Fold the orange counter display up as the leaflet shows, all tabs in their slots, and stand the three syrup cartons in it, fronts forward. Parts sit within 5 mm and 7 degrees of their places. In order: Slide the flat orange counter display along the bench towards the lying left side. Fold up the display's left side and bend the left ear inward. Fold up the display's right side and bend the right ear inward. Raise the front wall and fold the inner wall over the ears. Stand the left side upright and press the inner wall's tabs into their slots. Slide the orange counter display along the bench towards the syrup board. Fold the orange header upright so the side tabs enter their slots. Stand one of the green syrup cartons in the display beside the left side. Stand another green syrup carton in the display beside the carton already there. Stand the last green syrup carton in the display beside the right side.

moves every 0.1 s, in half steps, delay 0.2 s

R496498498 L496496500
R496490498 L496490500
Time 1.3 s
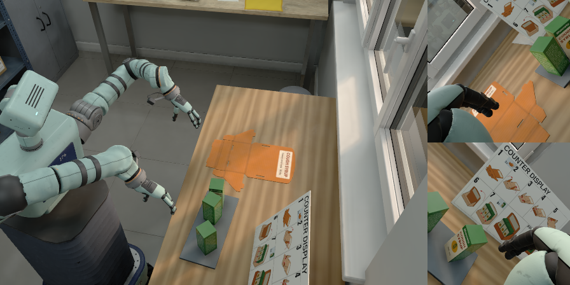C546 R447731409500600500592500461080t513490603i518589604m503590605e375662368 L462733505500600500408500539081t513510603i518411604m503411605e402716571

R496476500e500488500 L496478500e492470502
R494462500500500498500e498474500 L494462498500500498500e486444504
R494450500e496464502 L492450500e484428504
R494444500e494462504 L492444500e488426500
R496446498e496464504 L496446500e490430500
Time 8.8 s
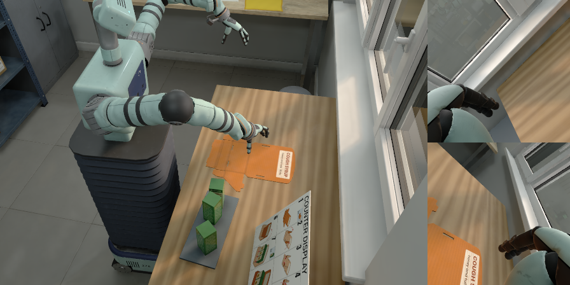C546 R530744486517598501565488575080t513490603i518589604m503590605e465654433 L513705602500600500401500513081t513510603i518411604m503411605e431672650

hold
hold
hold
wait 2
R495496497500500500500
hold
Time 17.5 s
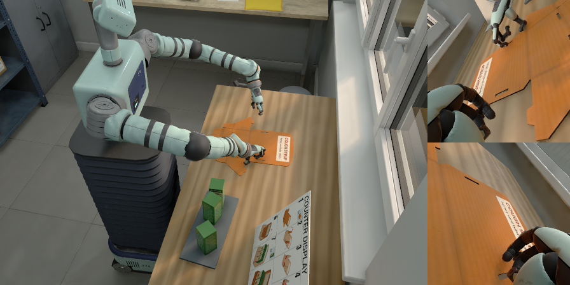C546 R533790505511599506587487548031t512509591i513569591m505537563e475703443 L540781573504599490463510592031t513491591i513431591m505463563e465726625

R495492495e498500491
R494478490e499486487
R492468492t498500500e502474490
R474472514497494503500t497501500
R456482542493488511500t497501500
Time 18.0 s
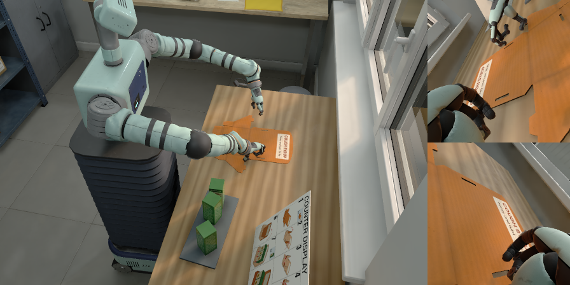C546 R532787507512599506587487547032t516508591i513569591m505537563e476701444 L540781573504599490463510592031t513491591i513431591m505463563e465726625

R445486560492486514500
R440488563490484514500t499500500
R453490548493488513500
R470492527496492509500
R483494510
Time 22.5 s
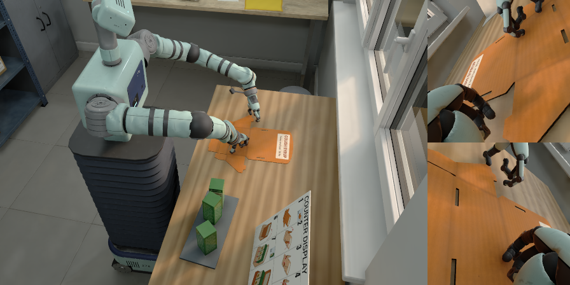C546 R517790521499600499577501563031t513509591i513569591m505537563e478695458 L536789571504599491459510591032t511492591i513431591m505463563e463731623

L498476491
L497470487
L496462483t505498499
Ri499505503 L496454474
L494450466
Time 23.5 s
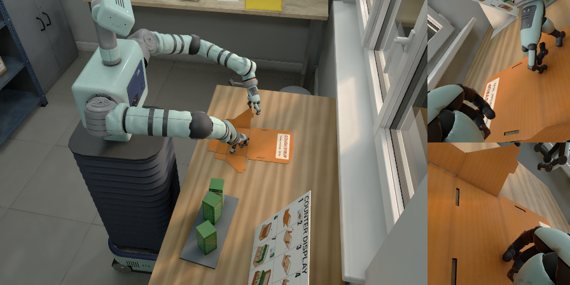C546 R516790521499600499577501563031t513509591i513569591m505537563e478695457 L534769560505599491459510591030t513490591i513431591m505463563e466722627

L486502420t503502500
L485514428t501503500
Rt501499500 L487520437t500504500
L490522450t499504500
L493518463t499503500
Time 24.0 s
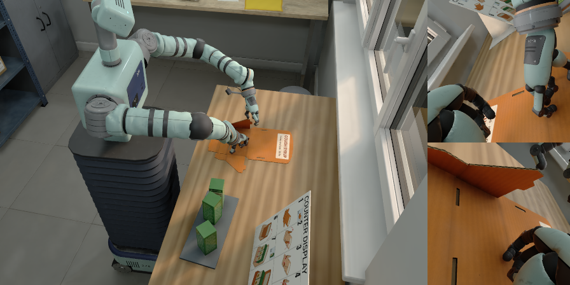C546 R516790521499600500577501563031t513510591i513570591m505537563e478695458 L530769540504600491459510591029t516489590i513431591m505463563e472723619

L496508484t498502500
L501490511498500500500t498502499
L502478542496500499500
L499472570495500497500t499501499
L485482583495502497500t499500499
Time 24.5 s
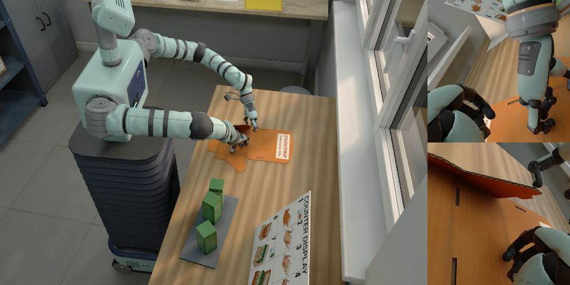C546 R517790521499600500577501563031t513509591i513569591m505537563e478695458 L529771535504599490459511590032t514492591i513431591m505463563e473725616

L468502585492500498500
L454522575490500498500
L441536559491500496500t500499500
L436548541491500496500
L439558521490500498500
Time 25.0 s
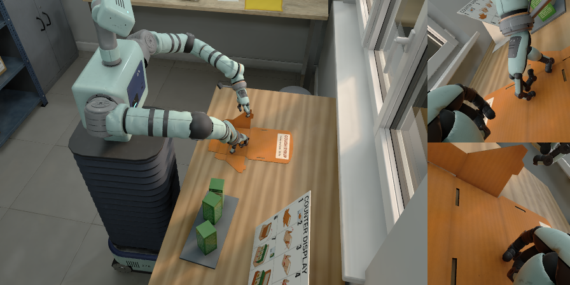C546 R517790521499600500577501563031t513509591i513569591m505537563e478695458 L521770557508598483460519589032t513491591i513431591m505463563e459722632

Ri499506504 L451558504490500498500
L468552490494502499500
L481536477496500499500
L491514465498500500500
Ri499507503 L493498461
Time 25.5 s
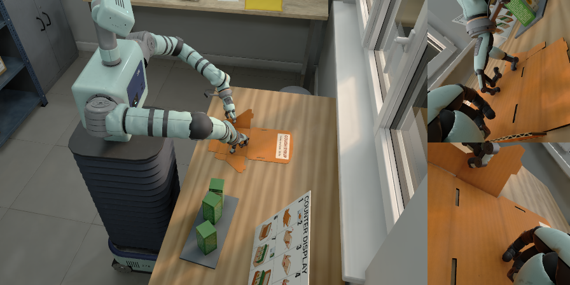C546 R517790521500600500577500563031t513509591i513569591m505537563e478695457 L508785559511596475461527588031t513490591i513431591m505463563e444730637

L497488464
L502486468502492500500
L512488468503480503500t500501500
L522488471503474503500
L531490477505472503500
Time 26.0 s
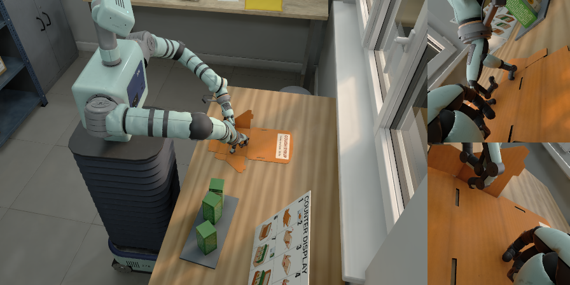C546 R517790521500600500577500563031t513509591i513569591m505537563e478695457 L507784550512596476457527586031t513491591i513431591m505463563e445733634

Ri499508503 L535494484505472503500
Rt501499501 L538496489503472503500t500499500
L538498495504476501500
L532502502504480501500
Rt501499500 L520496503503488503500t500499499
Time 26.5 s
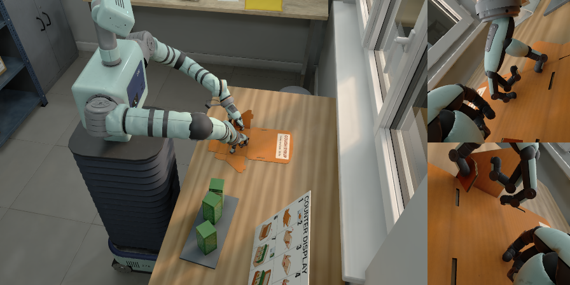C546 R516790521500600500577500563031t513509591i513569591m505537563e478695457 L515782546514597482437523574032t513492591i513431591m505463563e447742626

L504484501
L496470499503504503500
L496456499507508506500
R499508498 L502464499508512508500t499500500
R499492498i499508502 L507488498508516508500
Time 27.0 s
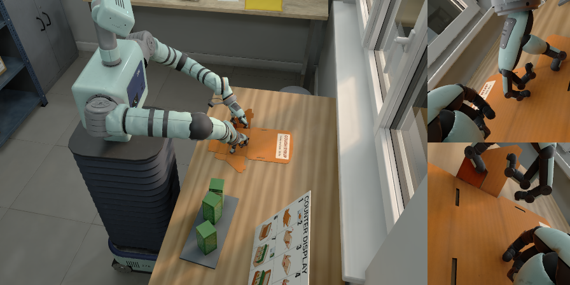C546 R516790521500600500577500563031t513509591i513569591m505537563e478695457 L518778546513598487431518570031t513490591i513431591m505463563e449742624

R501470482500500500500 L514514495514524510500t500501500
R504448453501496496500t499500500i500503500 L516536494521534516500
R506446421505494495500i501495499 L512546493519532513500
R507462392508492494500i501493498 L503552495
R507484384508490492500 L497550497502504500500
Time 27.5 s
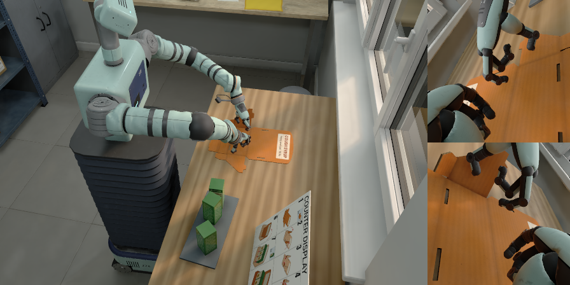C546 R518784517501600500577500564035t513509591i512577593m505537563e478690451 L521780546502600497445503583031t513491591i513431591m505463563e461734622

R509504395508492492500 L494544499
R507520425506494493500 L498528500
R503534466 L498518501
R504532493 L500518502
R504516501 Li500499501
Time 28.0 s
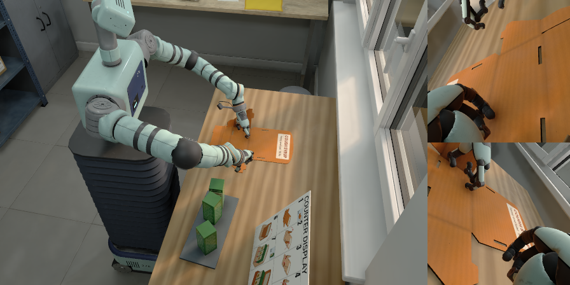C546 R520781490508599507571489569032t513509591i513570591m505537563e470692426 L521790545500600502451499587031t513491591i513431591m505463563e462737618

hold
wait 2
Li499499502
R503500503
R505500503 Li499498502
hold
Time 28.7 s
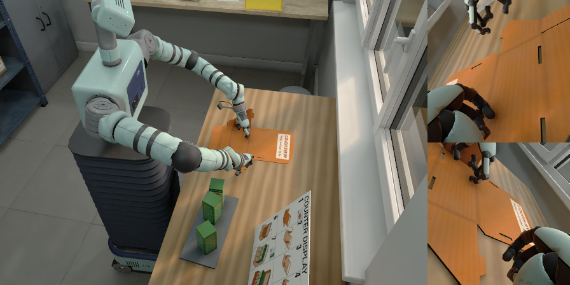C546 R520786489508599507571489569032t513509591i513570591m505537563e470696426 L521790545500600502451498587031t513491591i513431590m505463563e462737618

hold
R502508500 Li499498502
R502518500
R502518500 Li499497503
R502514500
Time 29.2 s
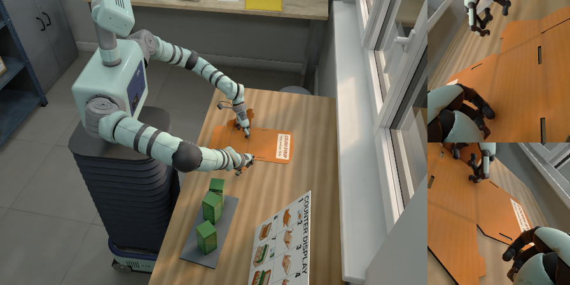C546 R521787489508599507571489569032t513509591i513570591m505537563e470696426 L521790545500600502451498587031t513491591i513431591m505463563e462737618

R502508507
R503502511
R504502516t501501500
R504502516 Li499496503
R504502509
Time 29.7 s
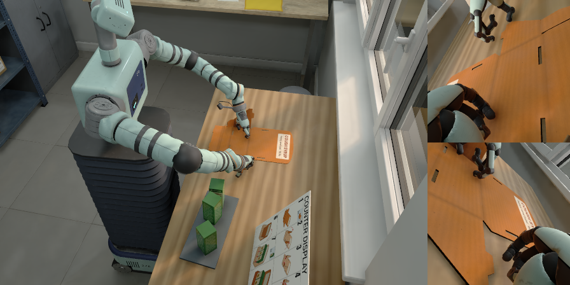C546 R521790491508599507571490569032t512509591i513570591m505537563e470699428 L521790545500600501451499587031t513491591i513431591m505463563e462737618

hold
hold
R503498505t503501500 Li499495503
R503494505
R503488505
R503482505t503502499
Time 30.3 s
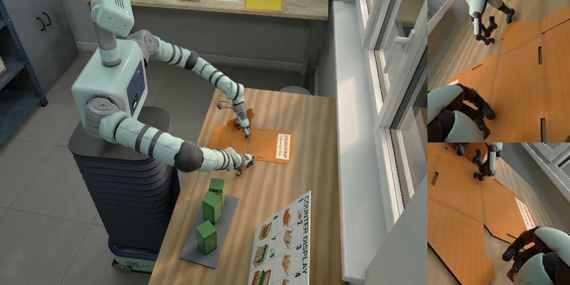C546 R521790492508599507571490570032t511508591i513570591m505537563e471699429 L521790545500600501451499587031t513491591i513431591m505463563e462737618

R502478507500502500500 Li499494503
R504474509
R505466514
R505458520t503503498e510454517 Lt500499501
R507452531e512450524 Li499493502
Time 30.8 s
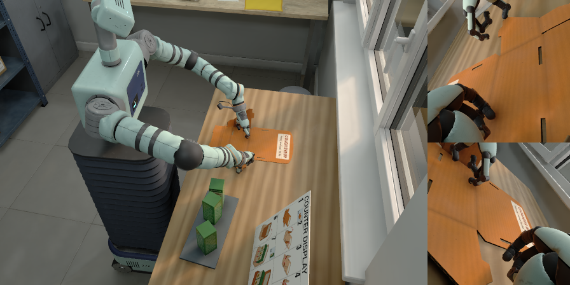C546 R522785492508599507571489569032t512508591i513570591m505537563e471695429 L521790545500600501451499587031t513491591i513431591m505463563e462737618

R508448539t504503498
R511450552 Lt500499500
R515456564
R516468574 Lt499500500
R517482579
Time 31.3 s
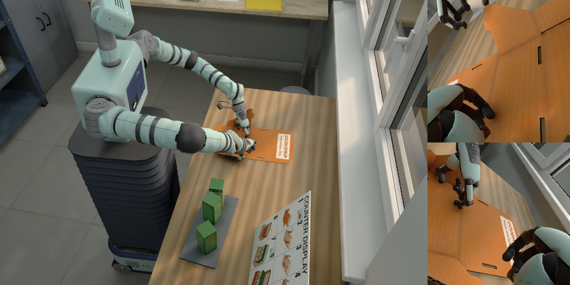C546 R523772499508599507571490569031t512509591i513570591m505537563e474682435 L521790545500600501451499587031t513491591i513431591m505463563e462737618

R518496581
R517508579t502498500 Li499494503
R515516568t501497500
R513520555t501496500
R510520542t500497500
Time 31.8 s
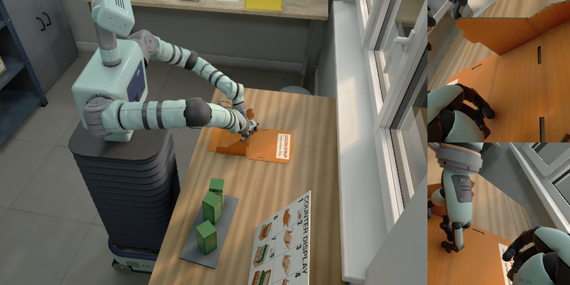C546 R527767520507600507571490569028t515513590i513570591m505537563e478678454 L521790545500600501451499587031t513490591i513430591m505463563e462737618

R508518527t499497500 Lt500501500
R501502502 Lt499501500
R492486475502500499500t498498499
R481476446505500497500 Lt499502500
R467474427505500495500e489494392
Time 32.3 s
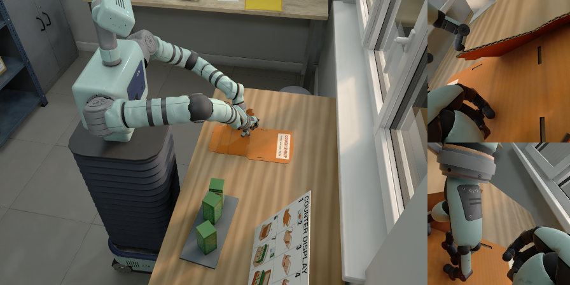C546 R529772530507599507571490569032t515509591i513570591m505537563e478682464 L521790545500600501451499587031t513490591i513430591m505463563e462737618

R448490429505500495500
R431512439508500494500t500500499 Li498493503
R422532457508500494500t500501500
R422544476508498494500
R431554495508498492500
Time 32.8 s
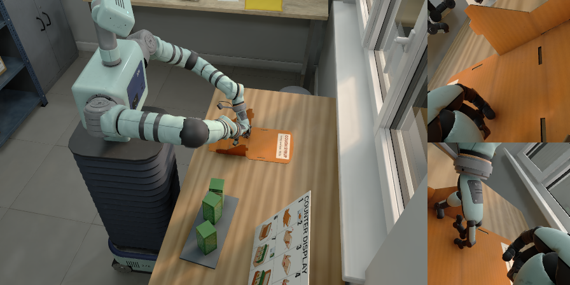C546 R517768513513599512571483568032t513508591i513570591m505537563e474686436 L521790545500600501451499587031t513491591i513431591m505463563e462737618

R442560508508500492500
R462556519505500495500e480576499 Li498492502
R483544525503500497500e492552516
R498524532e502532525
R505506536e510514532 Li499491502
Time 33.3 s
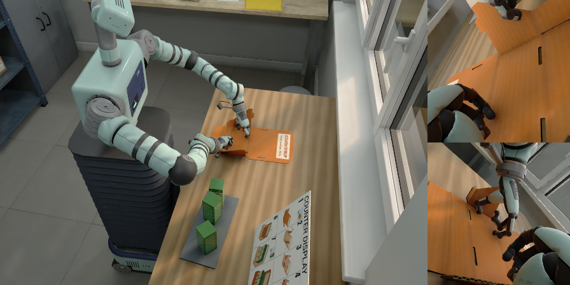C546 R501781511519597518569474567031t513509591i513570591m505537563e466710425 L521790545500600501451499587031t513491591i513431591m505463563e462737618

R509494535e515500531
R512488532500504500500e515494529
R520486526500514502500 Li498491503
R530488520497524503500
R534490513497528505500
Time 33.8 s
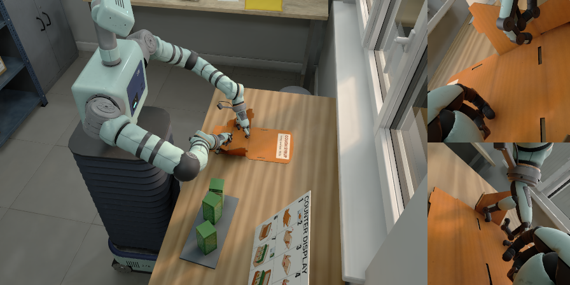C546 R501785520520596519569473567031t513509591i513570591m505537563e469714433 L521790545500600501451499587031t513491591i513431591m505463563e462737618

R538492506497528505500
R539494500499526504500
R537498493497524503500
R532500488497522503500
R524500486500518502500e504498507 Lt500502501i498490503
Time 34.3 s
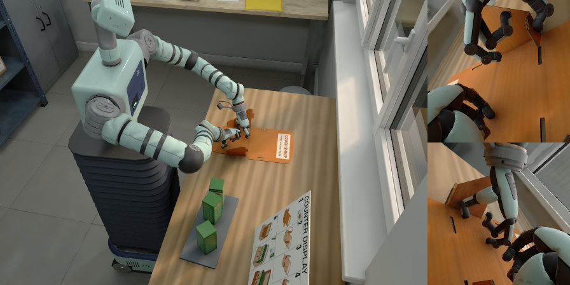C546 R510782524520597512585477548032t513509591i513570591m505537563e471714440 L521790545500600501451499587031t513491591i513431591m505463563e462737618

R510490492500508502500t499500499e506488501
R499478498497498503500
R498462501496494507500 Lt500502500
R497456505498494508500
R476468523498504508500
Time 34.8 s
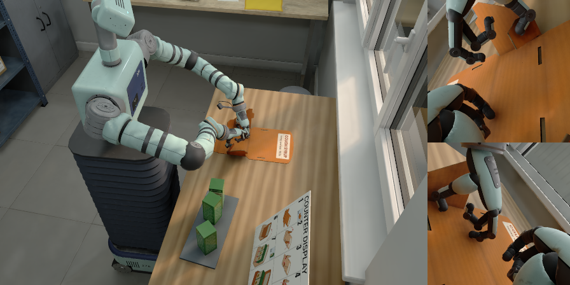C546 R514780522518598508590480538031t513509591i513570591m505537563e472712442 L521790545500600501451499587031t513491591i513431591m505463563e462737618

R450486541498518508500e507508543
R430500554499528506500t501500500e504528565 Li498490502
R420510560497530505500e497542576
R430532546497522505500e487552565
R448554526500512502500e481552541
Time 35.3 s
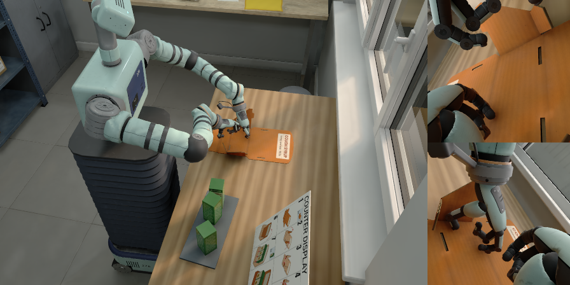C546 R506774528512599505594487532031t512509591i513570591m505537563e474711449 L521790545500600501451500587031t513491591i513431591m505463563e462737618

R466552510
R481536503
R494518500 Lt500503500
hold
hold
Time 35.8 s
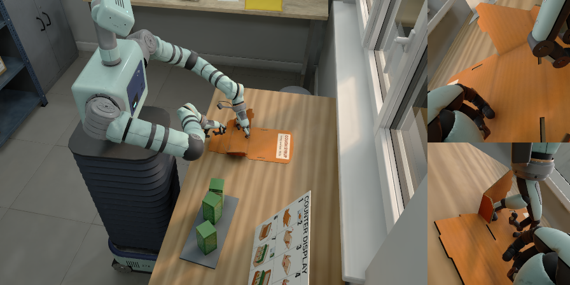C546 R490785537511599502598489519031t513509591i513570591m505537563e470722460 L521790545500600501451499587031t513490591i513430591m505463563e462737618

Li499491502
hold
Lt500503500
R503498497
hold
R503500497
hold
Li499492502
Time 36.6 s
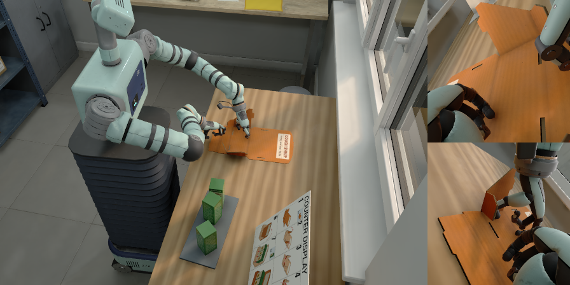C546 R490786537511599502598489519031t513509591i513570591m505537563e470723460 L521790545500600501451499587032t513491591i513430591m505463563e462737618

hold
R502504500
R502512500 Lt500504500
R502518499
R502516499
R504512499
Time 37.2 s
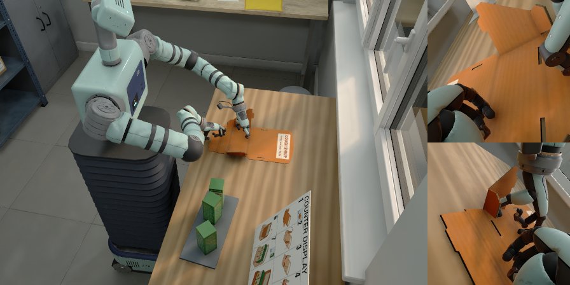C546 R490788537511599502598489519031t513509591i513570591m505537563e470723460 L521790545500600501451499587032t513491591i513430591m505463563e462737618

R511504499 Lt500503500
R516502496
R520502495
R517502496t499499500 Li499493503
hold
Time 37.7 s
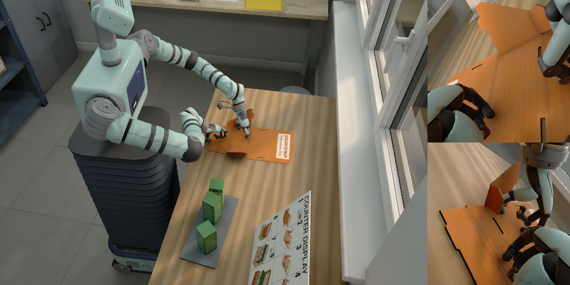C546 R492790536510599502598489519031t513509591i513570591m505537563e469724460 L521790545500600501451499587032t513491591i513429591m505463563e462737618

R509502496500500500500t498502500
hold
Li499494502
Rt497504499
R507498498t496504499e503494503
R507494498 Li499495502
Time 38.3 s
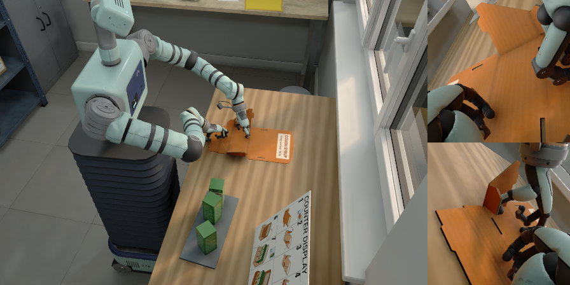C546 R493790536510600502598490519034t515507591i513570591m505537563e470724460 L521790545500600501451500587032t512491591i513429591m505463563e462737618

R509488498t496504499
R509484498 Lt500504499
R511480497t497505498 L498520501
R516474496t497505498 Li499496502
R517468496
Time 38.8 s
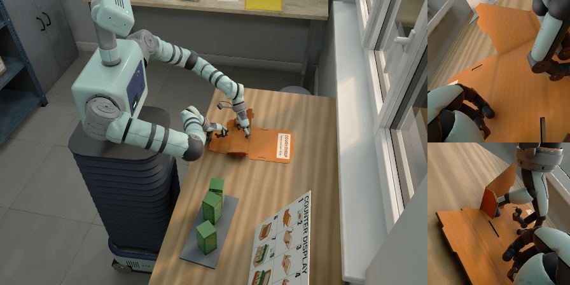C546 R493788536510599502598490519033t513508592i513570591m505537563e470722460 L522790545500600501451499587032t513491591i513429591m505463563e462737618

R524462496t497505497
R533456494t498505497e514466493 Li500498502
R539458492e515462491
R546460491t499504498 Li500499502
R548466492 Li500500502
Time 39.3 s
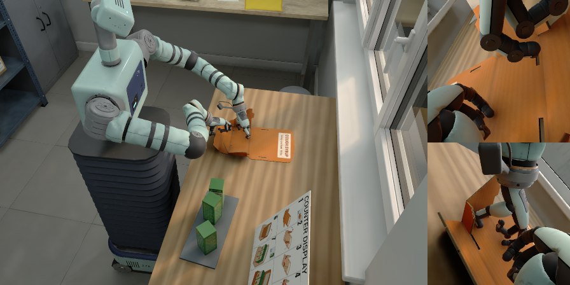C546 R497778535510599502598490519030t511510590i513570591m505537563e473717458 L522790545500600501451500587033t512491591i512428591m505463563e462737617

R548474492t500501499 Lt502504499
R546482491t501499500 Li500501502
R539490492t501498500
R521492497t501498500 Lt502503499
R493492502t500498500 Li500501502
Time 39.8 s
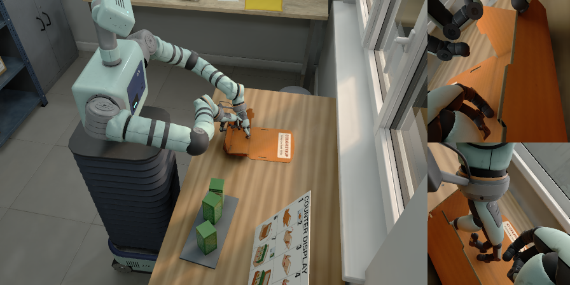C546 R508771533510599502598490519028t511513590i513570591m505537563e475710456 L522790545500600501451499587033t512492591i512428591m505463563e462737617

R472488505t500498500 Li500502502
R465480508e503490503 Lt502502499
R474468506
R496456501 Li500503502
R506460500
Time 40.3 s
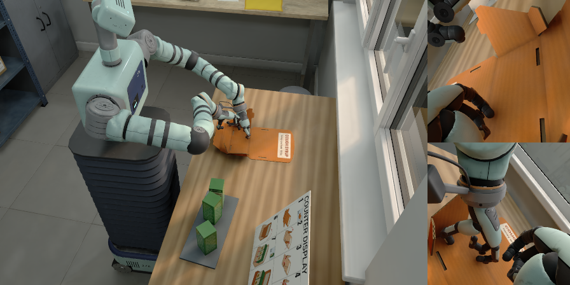C546 R505767534510599502598489519031t512510591i513570591m505537563e476709455 L522790545500600501451499587033t512492591i512429591m505463563e462737617

R504478501
Lt502501499i500504502
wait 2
Li500505502
Li501505502
R500500502 Li501506502
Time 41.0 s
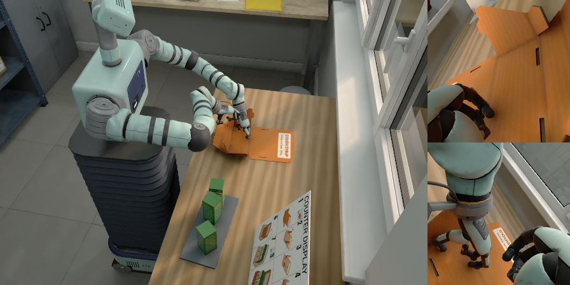C546 R505761533510599502598490519031t512510591i513570591m505537563e477704455 L522790545500600501451500587033t512492591i512428591m505463563e462737618

hold
Lt502500499
Li500507502
hold
Rt501499500
Rt501498503i500502504m500500503 Lt502500499i501507501
Rt503493509i501508510m499504518 Li501508501
Rt500487512i503515512m498523536
Rt499483509i504513508m499543537
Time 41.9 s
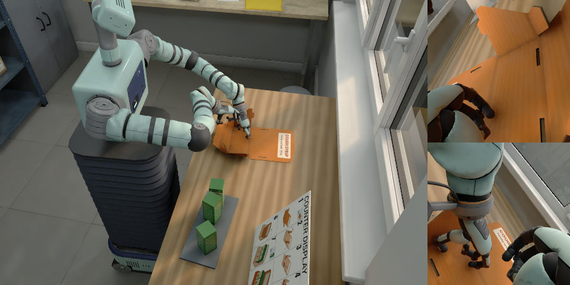C546 R505761534510599502598490519033t513508592i513572594m505537565e476705455 L522790545500600500451500587032t513491591i513429591m505463563e462737618

Rt500488505i504510503m499544524
Rt500493501m500532508
Rm500517500
Rm500508499 Li500504501
hold
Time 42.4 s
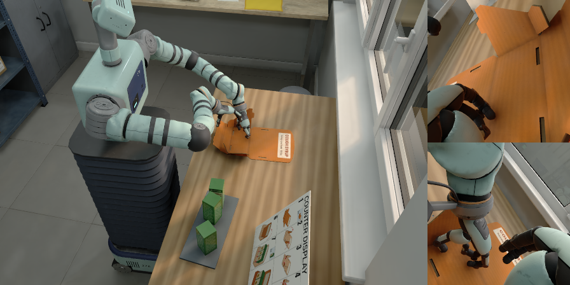C546 R505761534510599502598490519080t514491604i517590604m503584606e476705455 L522790545500600501451499587031t513491591i513432591m505463563e462737618

Rt499499500
Li500503502
R500498498t499506501i500495501m500497500 Lt501502500
R502496490498492500500t500512501i500489501m500492500
R505496479496480499500t500513501i500486501m500487500 Li500502502
R512496460492464498500i500488500m500487500
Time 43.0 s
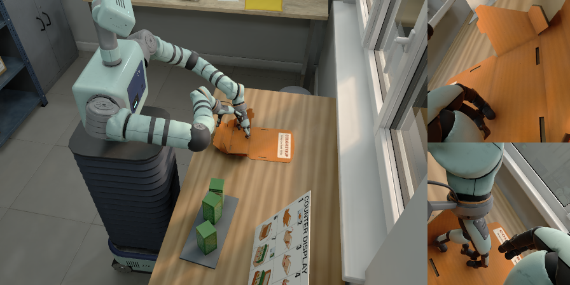C546 R505761533510599502597490520080t513492604i517586605m503588605e476705455 L522790545500600501451499587030t513491591i513432591m505463563e462737618

R517496442490448498500t500507500i500488500m500488500 Li500501502
R519494433488440499500i500494500m500488500e485456414
R520492429488436499500t500502498i500495500m500495500e483446423
R520494429488434499500t500507499i500497500m500495500 Lt500502500i500500502
R520496429488436499500t500507500i500494500
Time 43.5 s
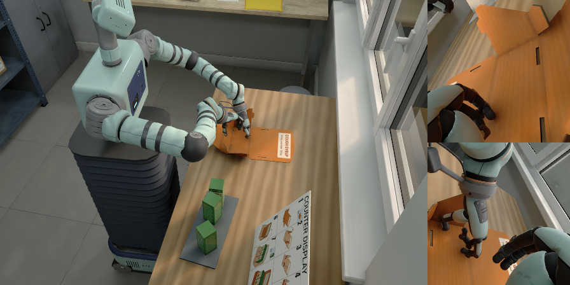C546 R509760519512599498580491560050t513505605i517569605m504569605e475698438 L522790545500600501451499587031t513491591i513432591m505463563e462737618

R519500435488440499500t500501500i500499500m500499500 Li500499502
R517506442490446499500t500503500i501500500m500499500
R516524455492458500500t501513498i500492498m500495499 Li500498502
R514556471494474499500t500501500i501500500m500499500
R508572494498488500500t500499500i500502500
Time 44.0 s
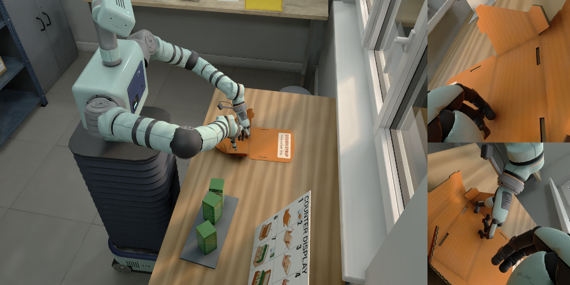C546 R514761502516599496536498593042t513511604i518565605m504566605e471681427 L522790545500600501451499587031t513491591i513432591m505463563e462737618

R507556522 Li500497502
R508528541498498500500
R509504546e516504541
R506494534 Li500496502
R502494517
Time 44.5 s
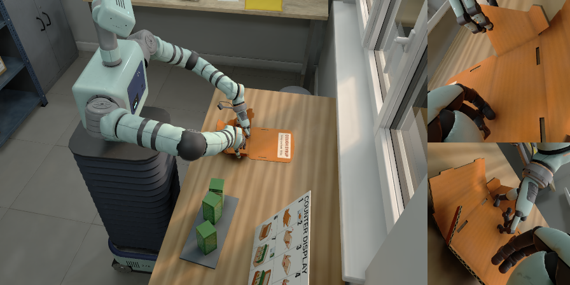C546 R517775505516599495527500596039t513513604i518566605m504565605e473690432 L522790545500600501451499587031t513491591i513432591m505463563e462737618

R501498504
Li500496502
hold
Rt500505500i500495500m500495500 Lt500503500
Li500495503
Rm500495500
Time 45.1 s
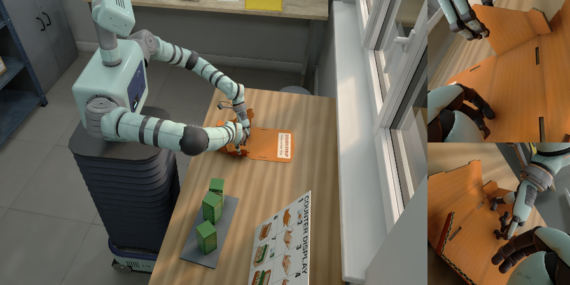C546 R517774508517599495527500596040t513513604i518566605m504565605e475689436 L522790545500600501451499587030t513490591i513431591m505463563e462737618

Rt500504500i500496500m500495500
Ri500496500m500495500 Lt500504500
Rt500503500i500496500m500495500
Rt500504500i500496500m500495500 Li500494503
Ri500496500m500495500
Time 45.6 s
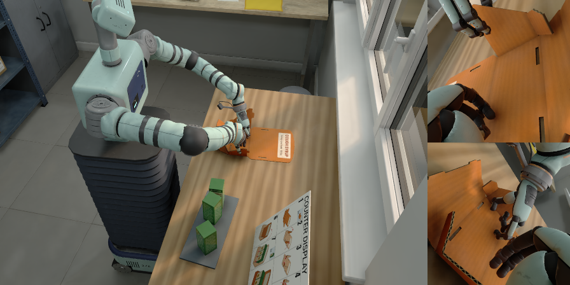C546 R517774508517599495527500596027t513518604i518559605m504558605e475689436 L522790545500600501451499587030t513490591i513431591m505463563e462737618

Rt500504500i500496500m500495500
Rt500504500i500496500m500495500 Li499493503
Rt500504500i500496500m500495500
Rt500504500i500496500m500495500 Lt499505500
Rt500505500i500495500m500495500
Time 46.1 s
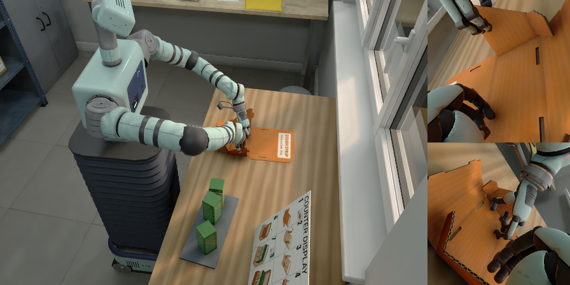C546 R517774508517598495527500596017t513522604i518554605m504551605e475689436 L522790545500600501451499587030t513490591i513431591m505463563e462737618

Rt500505500i500495500m500495500
Rt500505500i500495500m500496500 Li500492502
Rt499505500i500495500
Rt500505498i500495499m500498499 Li499492502
Rt502519492i499489495m500493496 Lt500506499
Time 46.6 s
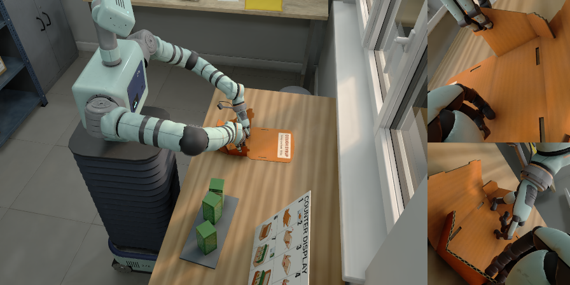C546 R517774508517598495527500596004t513528605i518546605m504543606e475689436 L522790545500600501451499587030t513490591i513431591m505463563e462737618

Rt504531483i498482489m501488492
Rt505535479i498480487m501486491
Rm502485491 Li499492502
Rm502484491
hold
